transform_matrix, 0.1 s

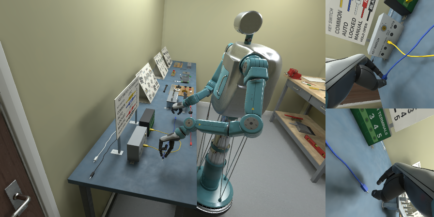R 384 -97 56, 3 -43 -90, 99 -8 7, 10, tips 15 29 124, 16 65 125, 7 43 74. L 427 442 95, 10 41 -91, -99 9 -7, 0, tips 15 -36 124, 16 -58 126, 7 -44 65. Base. Camera 401 1163 770, 7 -88 -48, -99 -12 8
right matrix: 0.106 0.994 0.026 0.384 0.899 -0.084 -0.430 -0.097 -0.425 0.069 -0.903 0.056; gripper: 0.010; thumb: 0.015 0.029 0.124; index: 0.016 0.065 0.125; middle: 0.007 0.043 0.074
left matrix: -0.050 -0.994 0.095 0.427 -0.906 0.085 0.414 0.442 -0.420 -0.066 -0.905 0.095; gripper: 0.000; thumb: 0.015 -0.036 0.124; index: 0.016 -0.058 0.126; middle: 0.007 -0.044 0.065
base: 0.000 0.000 0.000

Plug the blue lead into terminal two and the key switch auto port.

right matrix: 0.090 0.995 0.034 0.383 0.901 -0.067 -0.429 -0.095 -0.425 0.069 -0.903 0.049
left matrix: -0.050 -0.994 0.095 0.427 -0.906 0.085 0.415 0.441 -0.420 -0.065 -0.905 0.095; thumb: 0.016 -0.043 0.122; index: 0.017 -0.052 0.124
